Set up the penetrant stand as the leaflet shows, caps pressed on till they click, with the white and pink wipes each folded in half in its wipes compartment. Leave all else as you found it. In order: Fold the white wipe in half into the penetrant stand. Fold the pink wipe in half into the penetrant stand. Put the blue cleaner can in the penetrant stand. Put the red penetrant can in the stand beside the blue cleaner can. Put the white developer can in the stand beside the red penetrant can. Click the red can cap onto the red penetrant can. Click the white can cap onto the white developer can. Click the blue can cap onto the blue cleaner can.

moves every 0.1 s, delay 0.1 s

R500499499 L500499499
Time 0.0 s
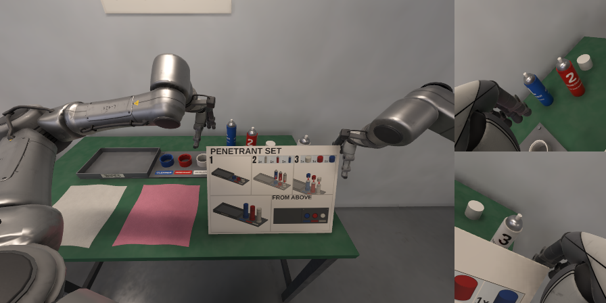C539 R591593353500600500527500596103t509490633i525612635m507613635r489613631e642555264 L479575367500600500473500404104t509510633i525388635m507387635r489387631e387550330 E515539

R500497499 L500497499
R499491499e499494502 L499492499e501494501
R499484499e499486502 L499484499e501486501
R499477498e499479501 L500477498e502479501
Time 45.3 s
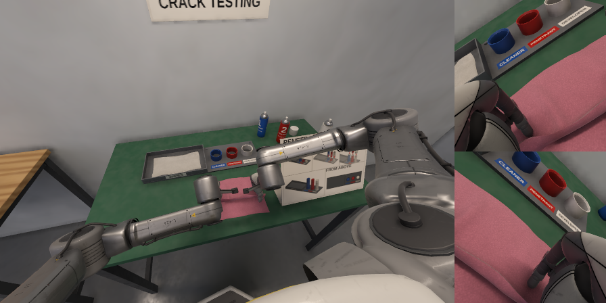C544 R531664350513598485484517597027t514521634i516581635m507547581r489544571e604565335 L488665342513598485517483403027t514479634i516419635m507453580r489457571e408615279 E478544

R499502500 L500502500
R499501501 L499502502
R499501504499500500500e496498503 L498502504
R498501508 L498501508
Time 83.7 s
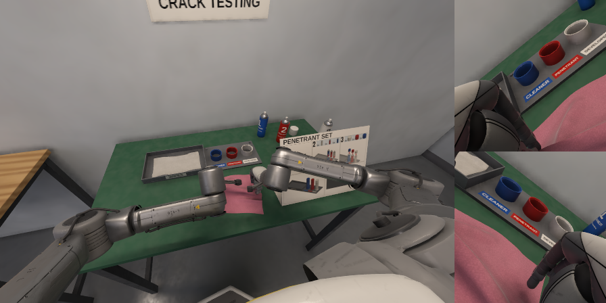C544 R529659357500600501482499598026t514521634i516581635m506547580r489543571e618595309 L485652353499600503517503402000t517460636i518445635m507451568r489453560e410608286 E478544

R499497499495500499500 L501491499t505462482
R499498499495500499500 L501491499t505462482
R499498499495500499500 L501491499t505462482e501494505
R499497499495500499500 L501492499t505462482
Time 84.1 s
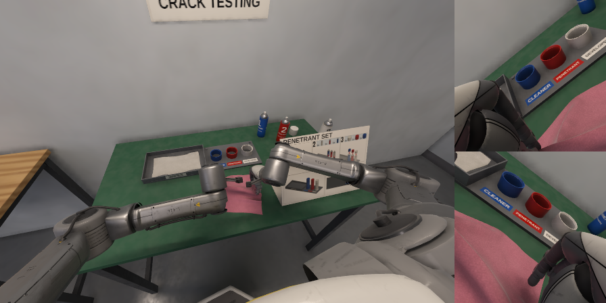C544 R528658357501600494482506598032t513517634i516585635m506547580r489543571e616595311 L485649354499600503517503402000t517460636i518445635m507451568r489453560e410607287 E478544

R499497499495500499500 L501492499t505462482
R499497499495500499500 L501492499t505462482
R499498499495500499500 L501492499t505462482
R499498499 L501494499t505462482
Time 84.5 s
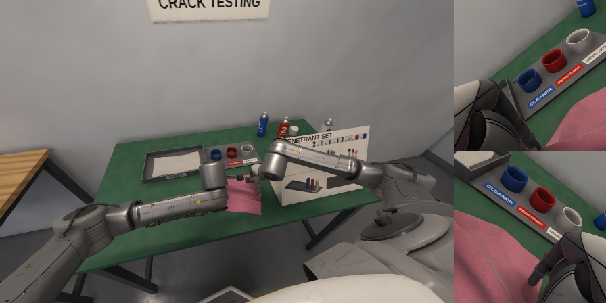C544 R528657357503599486482514597032t513517634i516585635m506547580r489543571e615594313 L486646354499600503517503402000t517460636i518445635m507451568r489453560e411605288 E478544

Lt505462482
Lt505462482
Lt505462482
Rt501502500i500499500 Lt505462482
R499500497500501500500t501506500i500496500 Lt505462482
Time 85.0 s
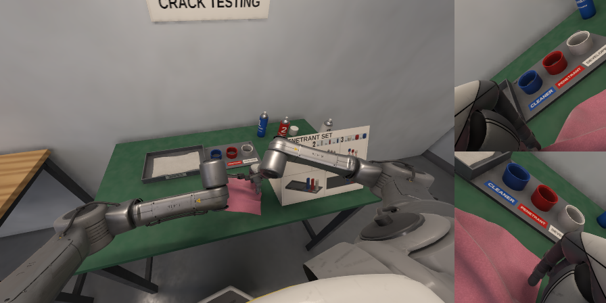C544 R528657357503599484482517597032t513517634i516585635m506547580r489543571e615594314 L487644354499600503517503402000t517460636i518445635m507451568r489453560e411604289 E478544

R497501496500502500500i500495500 Lt505462482
R496503495501503500500i500495500 Lt505462482
R496506495501504500500t500505499i500495499 Lt505462482
R497508495501503500500t500499500i500499500 Lt505462482
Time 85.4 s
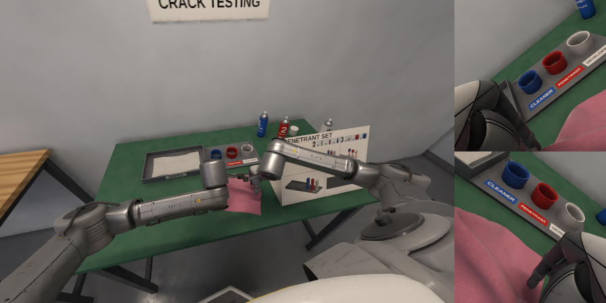C544 R527659355503599484486516598024t514523634i517580635m506547580r489543571e614595314 L487644354499600503517503402000t517460636i518445635m507451568r489453560e411604289 E478544

R497509496501502500500t500502500i500497500 Lt505462482
R498508497501502500500t500498500i499500500 Lt505462482
R499507498 Lt505462482
R500504499 Lt505462482
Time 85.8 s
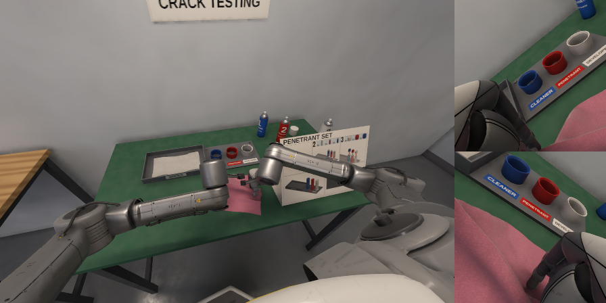C544 R526663354502599485489515598022t514524634i516578635m506547580r489543571e613598313 L487644354499600503517503402000t517460636i518445635m507451568r489453560e411604289 E478544

R500501499 Lt505462482
Lt505462482
Rt500502500i500499500 Lt505462482
Rt501504500i500496500 Lt505462482
Lt505462482
R499500499t501504500i500496500 Lt505462482
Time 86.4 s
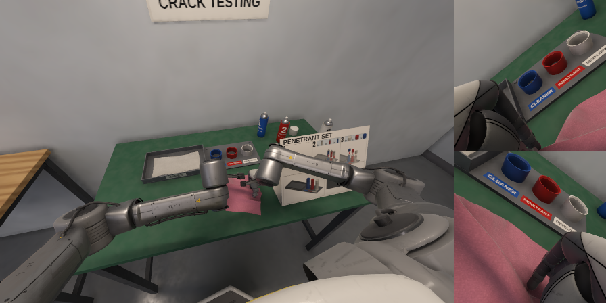C544 R526664354502599485489515598021t514524634i516578635m506547580r489543571e612599313 L487644354499600503517503402000t517460636i518445635m507451568r489453560e411604289 E478544

Rt501503500i500496500 Lt505462482
Rt501503500i500496500 Lt505462482
Rt501503500i500496500 Lt505462482
Ri500496500 Lt505462482
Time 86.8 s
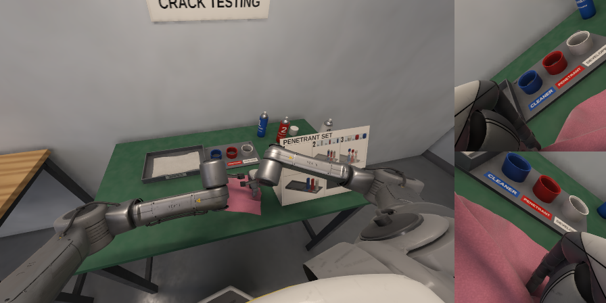C544 R526664355502599485489515598015t515528634i517573635m506547580r489543571e612599313 L487644354499600503517503402000t517460636i518445635m507451568r489453560e411604289 E478544

Rt501503500i500496500 Lt505462482
Ri500496500 Lt505462482
Rt500503500i500495500 Lt505462482
Rt500503500i500495500 Lt505462482
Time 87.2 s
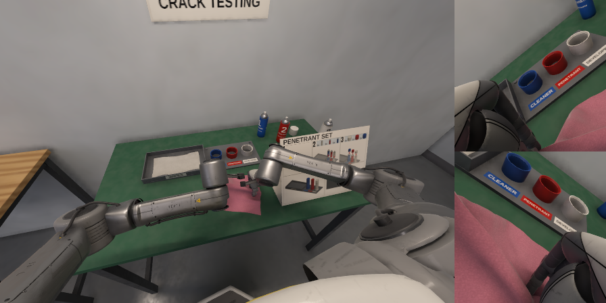C544 R526664355502599485489515598010t515532634i517569635m506547580r489543571e612599313 L487644354499600503517503402000t517460636i518445635m507451568r489453560e411604289 E478544

Ri500495500 Lt505462482
Rt500503500i500495500 Lt505462482
Rt500503500i500495500 Lt505462482
Ri501495500 Lt505462482
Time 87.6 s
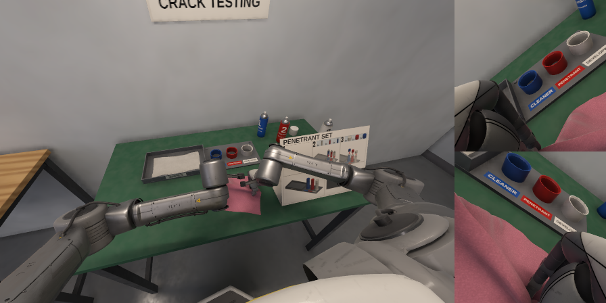C544 R526664355502599485489515598004t516534634i517563636m506547580r489543571e612599313 L487644354499600503517503402000t517460636i518445635m507451568r489453560e411604289 E478544

Rt501503501i501494500 Lt505462482
Rt501503501i501494500 Lt505462482
Rt501504500i501494499 Lt505462482
Rt501506500i501493498 Lt505462482
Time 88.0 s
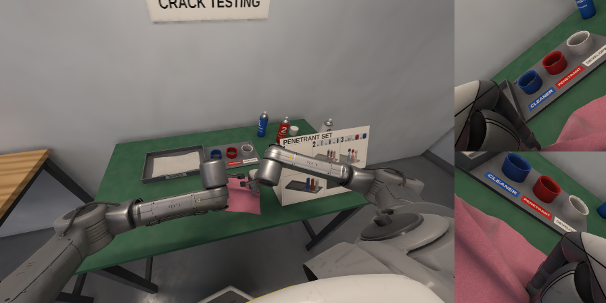C544 R526664355502599485489515598000t516537635i518558636m506547580r489543571e612599313 L487644354499600503517503402000t517460636i518445635m507451568r489453560e411604289 E478544

Rt501507500 Lt505462482
Rt501508499 Lt505462482
Rt502513496i502489496m500500499r500500499 Lt505462482
Rt503526490i504476489m501500497r500500497 Lt505462482
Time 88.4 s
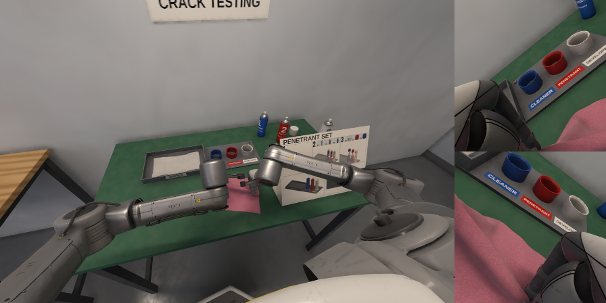C544 R526664355502599485489515598000t516538636i518555635m506547580r489543571e612599313 L487644354499600503517503402000t517460636i518445635m507451568r489453560e411604289 E478544

Rt505537483i507466481m501500496 Lt505462482
Rt505538482i506466480r500500497 Lt505462482
Rt505538482m500500497r500500497 Lt505462482
Rt505538482m500500497r500500497 Lt505462482
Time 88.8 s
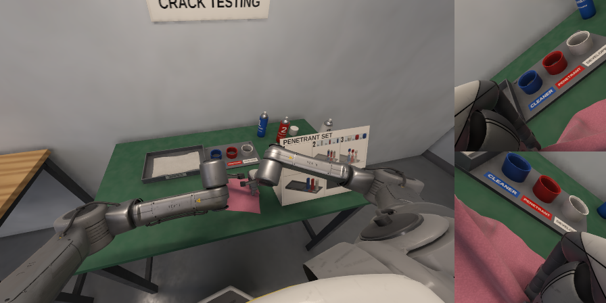C544 R526664355502599485489515598000t516538636i519553635m507547576r489543568e612599313 L487644354499600503517503402000t517460636i518445635m507451568r489453560e411604289 E478544

Rt505538483m500500497r500500497 Lt505462482
Rt505538483m500500497r500501497 Lt505462482
Rt505538483m500500497r500501497 Lt505462482
Rt505538482m500500497r500501497 Lt505462482
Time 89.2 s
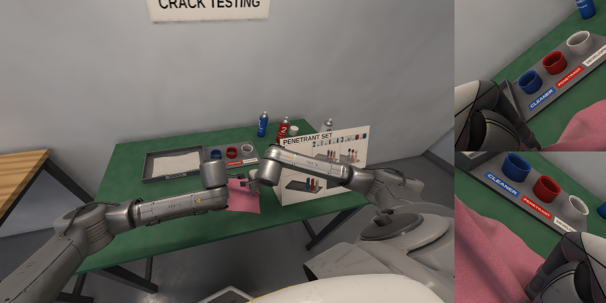C544 R526664355502599485489515598000t516538636i519554635m507547573r489544564e612599313 L487644354499600503517503402000t517460636i518445635m507451568r489453560e411604289 E478544

R500500499t505538482m500500497 Lt505462482
Rt505538483m500501497r500501498 Lt505462482
Rt505538483 Lt505462482
Rt505538483m500501499r500502499 Lt505462482
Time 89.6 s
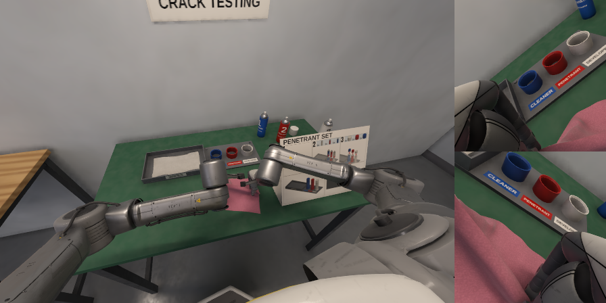C544 R526664355502599485489515598000t516538636i519554635m507548569r489545561e612599313 L487644354499600503517503402000t517460636i518445635m507451568r489453560e411604289 E478544

Rt505538483 Lt505462482
Rt505538482 Lt505462482
R499500498t505538482 Lt505462482
Rt505538483 Lt505462482
Rt505538483 Lt505462482
R500499499t505538483 Lt505462482
Rt505538483 Lt505462482
Rt505538482 Lt505462482
Rt505538482 Lt505462482
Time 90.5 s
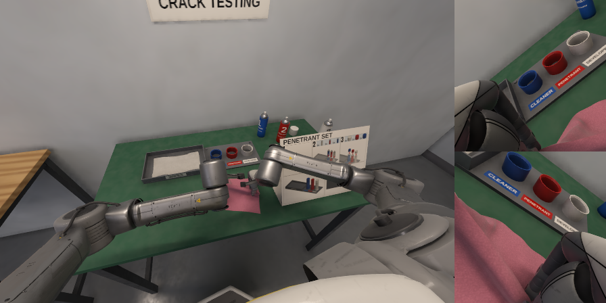C544 R526664355502599485489515598000t516538636i519554635m507548568r489547560e612599313 L487644354499600503517503402000t517460636i518445635m507451568r489453560e411604289 E478544

Rt505538483 Lt505462482
Rt505538483 Lt505462482
Rt505538483 Lt505462482
Rt505538482 Lt505462482
Rt505538483 Lt505462482
Rt505538483 Lt505462482
Rt505538483 Lt505462482
Rt505538483 Lt505462482
Rt505538482 Lt505462482
Rt505538482 Lt505462482
Rt505538483 Lt505462482
R500498499501499500500t505538483 L499500498t505462482
R500492500503498500500t505538483 L498506496t505462482
R501486502506497501500t505538483 L497513494500501500500t505462482
R502482503508497501500t505538483 L497516493500502500500t505462482
R502482502509496501500t505538482 L497516494500502500500t505462482
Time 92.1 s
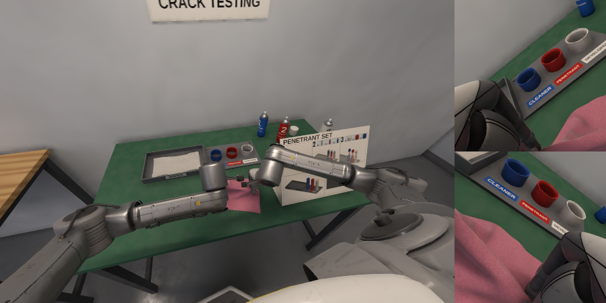C544 R527661355502599489486511598000t516538636i519554635m507548568r489547560e614597312 L486647353499600502516503401000t517460636i518445635m507451568r489453560e410606287 E478544

R502484502508496501500t505538482 L497515494t505462482e496504495
R502486502506497501500t505538483 L497513495500501499500t505462482
R501492501504499501500t505538483 L498507497t505462482
Rt505538483 Lt505462482
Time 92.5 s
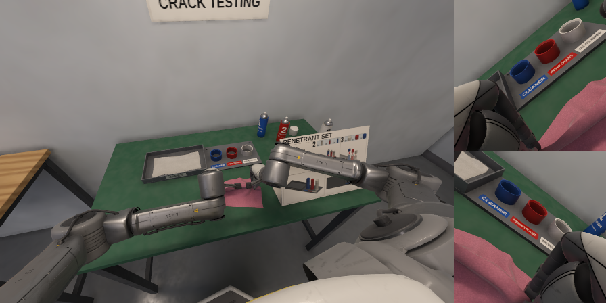C544 R528655357500600501481499598000t516538636i519554635m507548568r489547560e617593311 L485654351500600502514502401000t517460636i518445635m507451568r489453560e409608285 E478544

R499499499t505538483 L500499498t505462482
Rt505538482 Lt505462482
Rt505538482 Lt505462482
Rt505538483 Lt505462482
R499495498t505538483e500501500 L499495499t505462482
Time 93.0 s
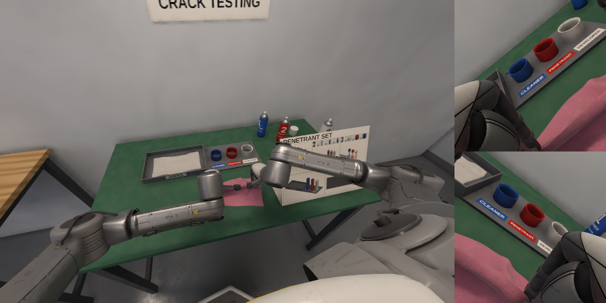C544 R528654358500600502481498598000t516538636i519554635m507548568r489547560e618593311 L485655351500600502514502401000t517460636i518445635m507451568r489453560e408609284 E478544

R500485498t505538483e501496502 L499485499t505462482
R499473498t505538483e501488507 L499472499t505462482
R497460499t505538483e500482512 L497461499499500501500t505462482
R490456501t505538482e493485517 L490457499t505462482
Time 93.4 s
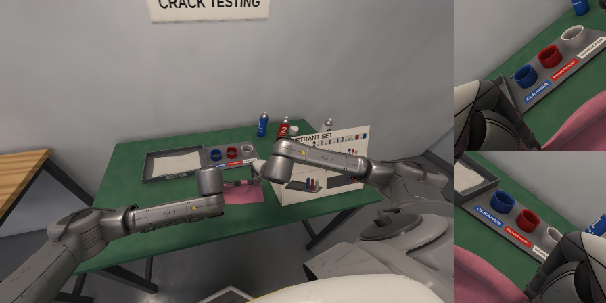C544 R527646358500600502481498598000t516538636i519554635m507548568r489547560e618591312 L485647351500600502514502401000t517460636i518445635m507451568r489453560e408606286 E478544

R475461502500499500500t505538482e479497525 L475461501500499500500t505462482
R460471504t505538483e463509532 L460472503t505462482
R449484506499498499500t505538483e452519533 L449485504500499500500t505462482
R444494506t505538483 L445494504t505462482
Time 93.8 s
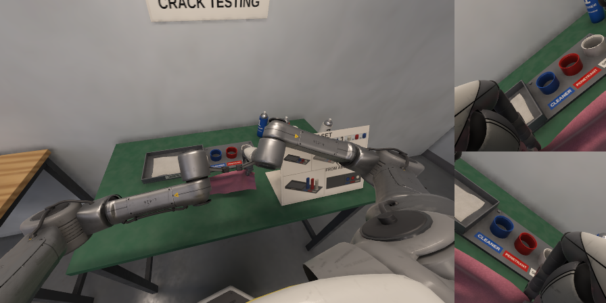C544 R515632359499600502480498598000t516538636i519554635m507548568r489547560e610589322 L472632352500600503515503401000t517460636i518445635m507451568r489453560e399599287 E478544

R444498506500498500500t505538483 L445498504499498500500t505462482
R445497506t505538483 L445498504t505462482e465490479
R445497506501498500500t505538483 L445498504500498501500t505462482e465488477
R444498506t505538482e445495524 L444498504t505462482e467488476
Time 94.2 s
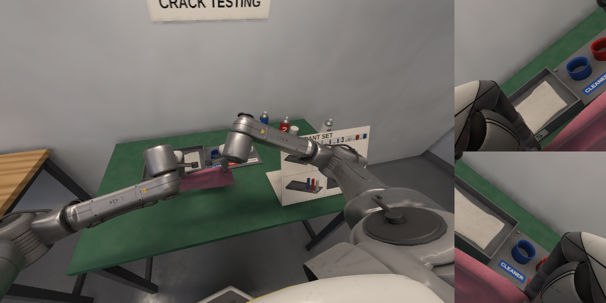C544 R492631363500600501478499597000t516538636i519554635m507548568r489547560e587596334 L449632354500600502517502401000t517460636i518445635m507451568r489453560e383596278 E478544

R443498506501499500500t505538482e448481526 L444498504500498500500t505462482e469488476
R445499509501498501500t505538483e450484520 L445500507t505462482e474489478
R449502516t505538483 L449503514500498500500t505462482e481490483
R457508524500499501500t505538483 L457508522t505462482e491493493
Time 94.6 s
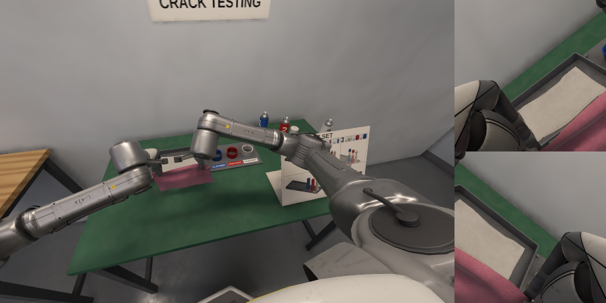C544 R468631367501600502475498597000t516538636i519554635m507548568r489547560e564592344 L426632357500600501519501402000t517460636i518445635m507451568r489453560e371590268 E478544

R468513531t505538483 L468511530t505462482e501497504
R479516537t505538483 L478515536t505462482e510501513
R488518540t505538483 L487518539t505462482e517503519
R492519541t505538483 L492519539t505462482e522504523
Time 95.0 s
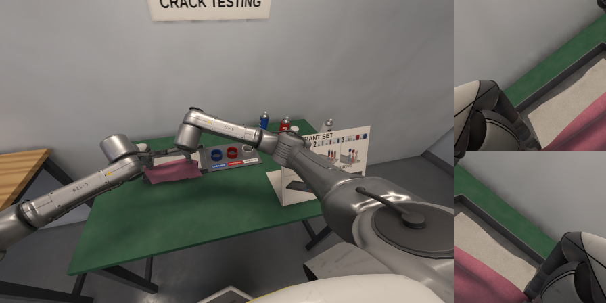C544 R455637381501600501475499597000t516538636i519554635m507548568r489547560e550592345 L412638371500600501520501402000t517460636i518445635m507451568r489453560e370588268 E478544

R493521539t505538483e486492503 L493520538t505462482e525505524
R494521536t505538483e484490504 L494521535t505462482e526505523
R495520532t505538483 L495521531t505462482
R496521528t505538483 L495521527t505462482
